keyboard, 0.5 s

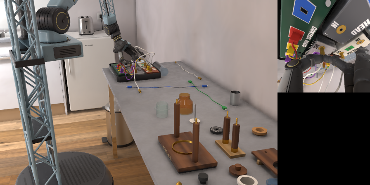R -70 517 2081, 47 84 -28, 68 -14 72, 0, tips 0 -12 158, 30 111 168, 0 7 160, -30 110 168. Base. Camera 599, -1 33 94, 100 3 0

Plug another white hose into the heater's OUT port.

> r7
